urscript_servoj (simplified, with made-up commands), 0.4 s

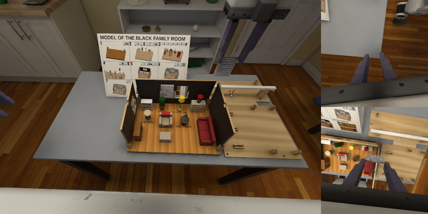R joints 114 35 -101 83 -72 95 -134, 519 -203 314, 3 -1 -100, 0 -100 1, 55. L joints 111 87 -88 118 102 -109 -43, 330 410 286, 0 0 -100, -97 -23 0, 30. Torso joints 384. Base. Head 2 54. Camera 143 3 563, 59 2 -81, 3 -100 0
right: servoj([1.9964, 0.6176, -1.7602, 1.4448, -1.2627, 1.6587, -2.3302])
right: rq_move(145)
left: servoj([1.9374, 1.5177, -1.5420, 2.0676, 1.7835, -1.9052, -0.7494])
left: rq_move(195)
set_torso([0.384])
set_base([0.000, 0.000, 0.0000])
set_head([0.0333, 0.9439])

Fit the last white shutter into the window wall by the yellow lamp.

right: servoj([1.9388, 0.3268, -1.7671, 1.2578, -1.2395, 1.5877, -2.2361])
right: rq_move(153)
left: servoj([1.9366, 1.5181, -1.5427, 2.0682, 1.7837, -1.9034, -0.7493])
